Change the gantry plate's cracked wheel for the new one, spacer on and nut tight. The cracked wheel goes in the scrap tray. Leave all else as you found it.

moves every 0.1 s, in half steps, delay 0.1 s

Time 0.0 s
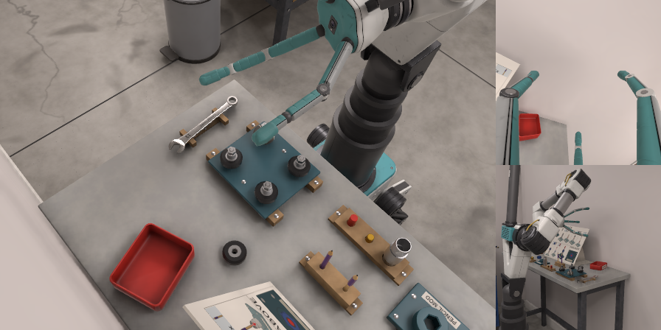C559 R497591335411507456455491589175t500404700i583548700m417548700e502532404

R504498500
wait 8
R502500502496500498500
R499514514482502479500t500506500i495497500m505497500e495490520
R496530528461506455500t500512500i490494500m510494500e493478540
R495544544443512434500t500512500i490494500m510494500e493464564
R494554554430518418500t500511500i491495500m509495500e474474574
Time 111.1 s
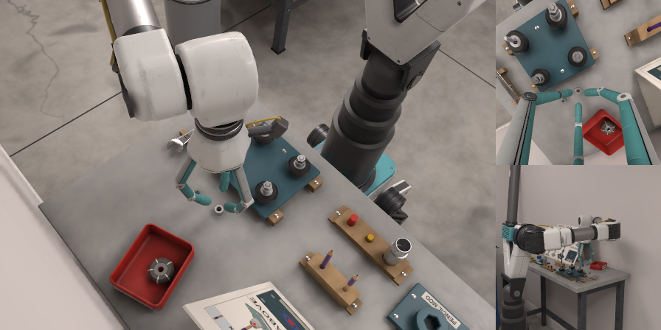C559 R497662331500600500473500404027t500480700i517510699m483510700e460593412

hold
hold
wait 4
R502516500
R502534500
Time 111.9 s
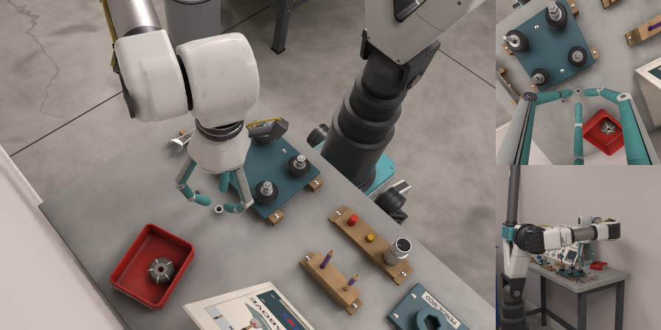C559 R496663331500600500472500404027t500480700i517510699m483510700e460593412

R502548500
R502550500
R502540500
R502530500
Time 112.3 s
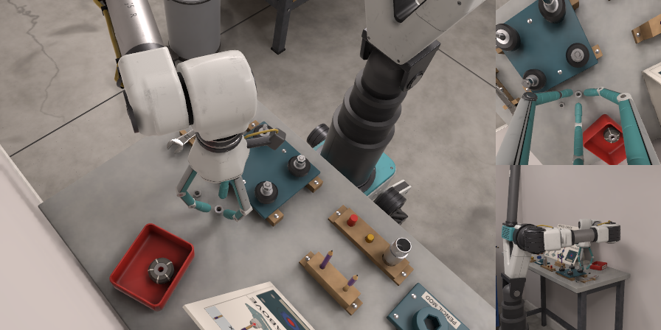C559 R496671331500600500472500404027t500480700i517510699m483510700e460597412

R502518500
hold
hold
hold
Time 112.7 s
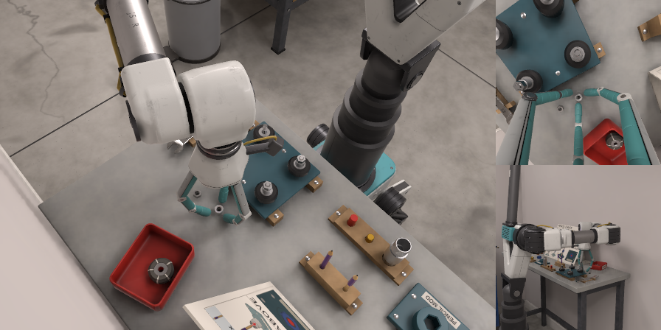C559 R496673331500600500472500404027t500480700i517510699m483510700e460598412

Rt500505500i497498500m504497500
hold
Rt500505500i496498500m505497500
Rt500505500i497498500m505497500
Rt500505500i497498500m505497500
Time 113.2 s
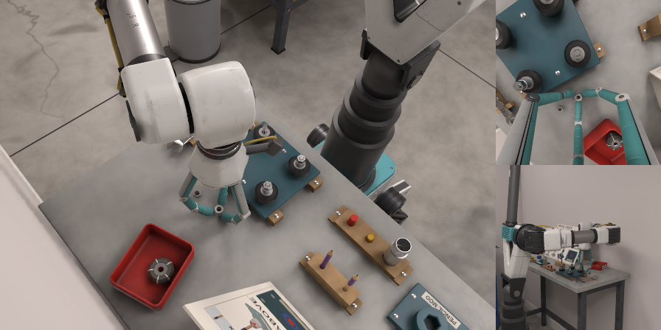C559 R496673331500600500472500404016t500486700i513508699m488507700e460598412

Rt500505500i496498500m505497500
Rt500503499i496498499m504498498
Rt500507497i491495497m509495496
Rt500508496i489494495m511494494
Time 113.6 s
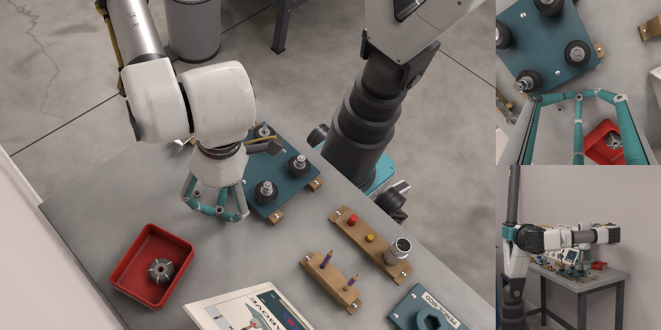C559 R496673331500600500472500404012t500489700i512507700m490506700e460598412

Rm511494495
hold
Ri490494496
Rt500506498m510494496
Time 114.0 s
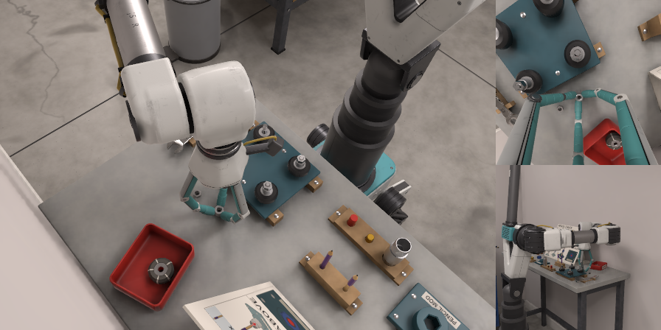C559 R496673331500600500472500404011t500489699i512507699m490506699e460598412

hold
hold
R504484500
R506466502498500502500e498480506
R507440509490500503500e490464525
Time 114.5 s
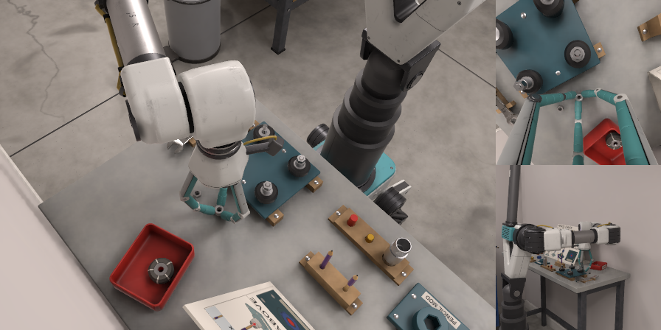C559 R496670331499600499472499404011t500489699i512507699m490505699e460597412

R511418515481500507500
R516402525473500510500
R522398534471500512500
R530414550469500512500
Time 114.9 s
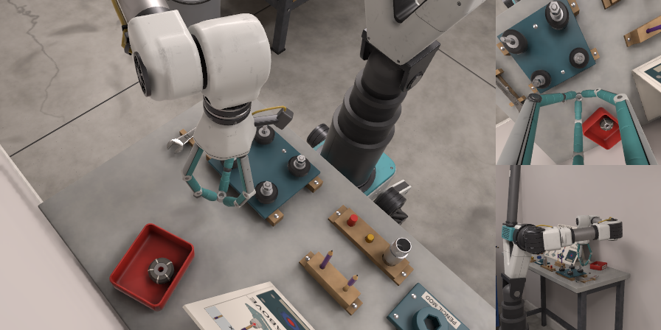C559 R498656334494599485473484405011t500489699i512507699m490505699e458589420

R539436567471500512500
R550462588473500510500
R560480605481500507500i489495496m511495496
R564492609504500498500
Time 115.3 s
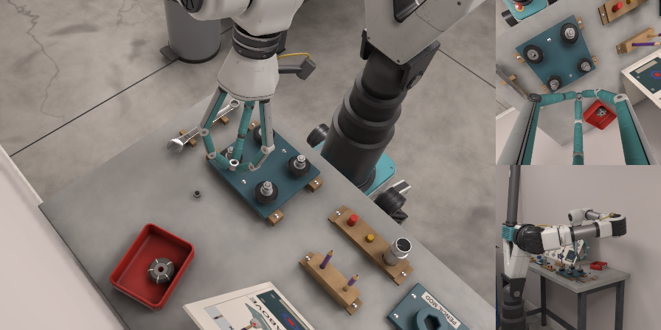C559 R505649347489595472474470408011t500489699i512507699m490506699e454585432

R562498605529500488500
R554504588543500483500e503496490
R545512570545500483500
R534524551535500487500
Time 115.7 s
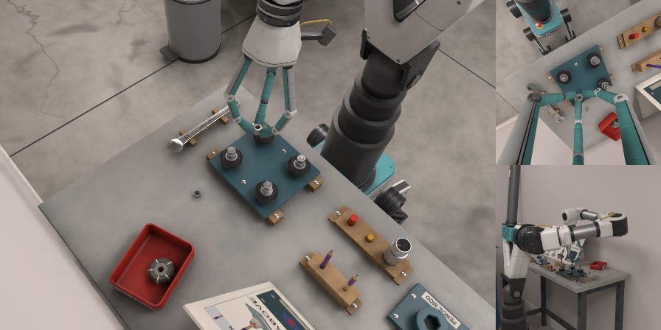C559 R513650361496599488473488405011t500489699i512507699m490506699e455583432

R524530534525500490500
R515526519514500495500
hold
R504506502504500500500
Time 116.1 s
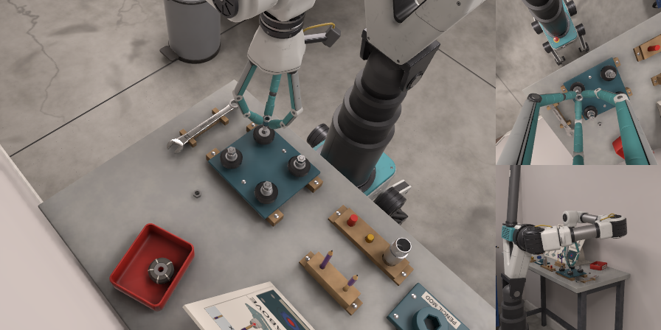C559 R516655366500600499472499404011t500489699i512507699m490506699e455586430

R504500500
hold
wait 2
R502502500
R500508502
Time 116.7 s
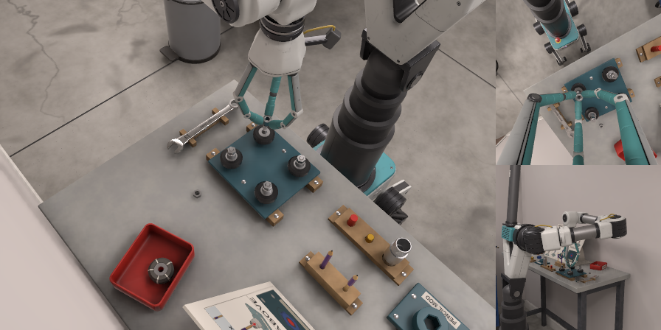C559 R516655367500600500472500404011t500489699i512507699m490506699e455586429

R500510502
R500508502
R502506500
R502506500
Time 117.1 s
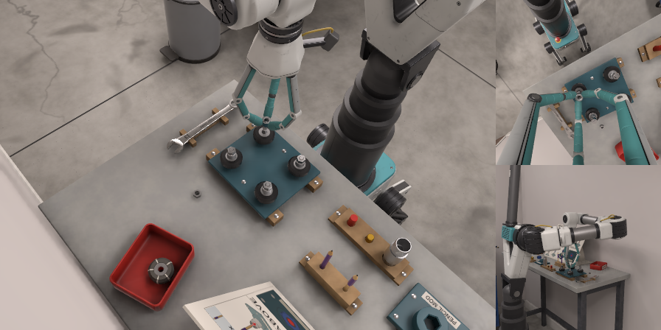C559 R516656367500600500472500404011t500489699i512507699m490506699e455587430

R502508500
R502510500
R502512500
R504514500
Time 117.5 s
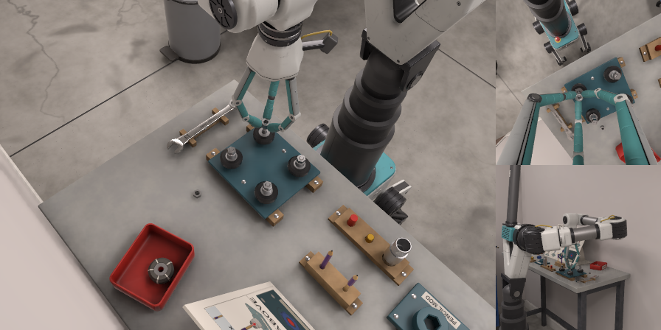C559 R516658367500600500472500404011t500489699i512507699m490506699e454588430

R504514500i488495495m511496496
R504514500
R502512498
R502512498
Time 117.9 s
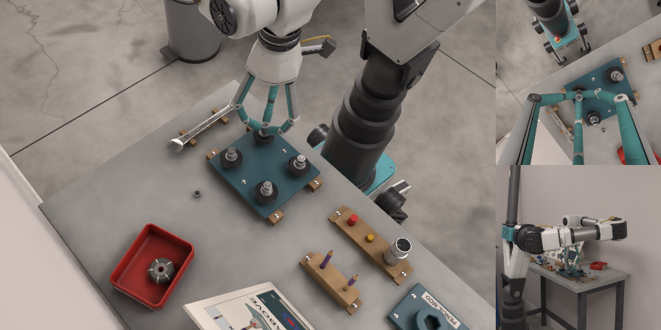C559 R516661367500600500472500404011t500490699i511508699m490506699e454590430

R502510498t500505499i489494496
hold
hold
hold
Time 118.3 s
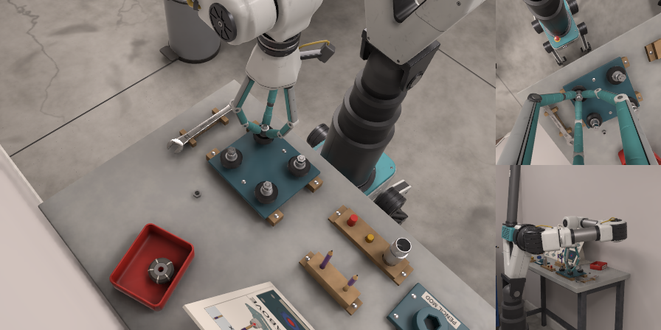C559 R516662367500600500472500404011t500489699i511507699m490506699e454591430

Ri490495496m510496496
Rt500502499i496498498m505498498
Rt500499500i501500500m499500500
Rm499501500
Rt500498500i501501500m499501500
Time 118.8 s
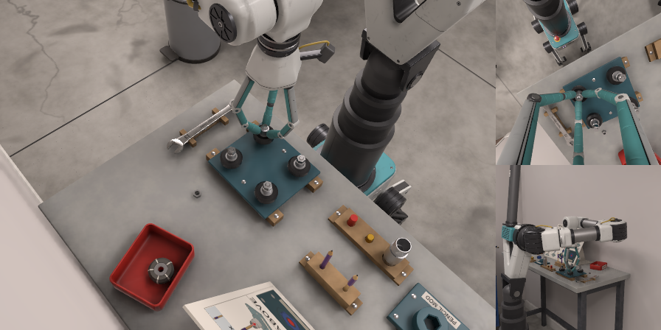C559 R516662367500600500472500404014t500488699i513508699m489507699e454591430

Rt500498500i501501500m498501500
Rt500497500i503502500m497502500
Rt500496500i502501500m497502500
hold
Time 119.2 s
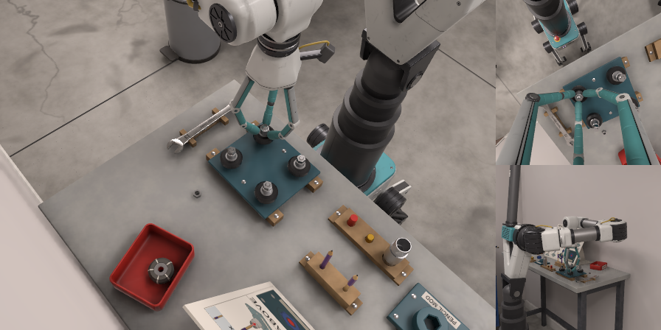C559 R516662367500600500472500404021t500484699i515509699m486509699e454591430

Rm499500500
Ri500500501m499500500
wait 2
R504482500
R504468500
R502472498
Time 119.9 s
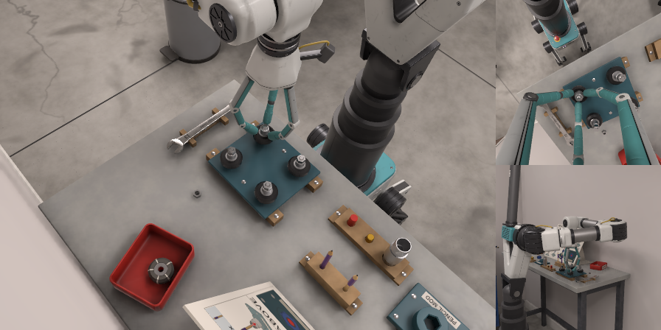C559 R516661367500600500472500404023t500483699i516509700m485509699e454590430

R496486496
R485490485
R472480472
R465468463
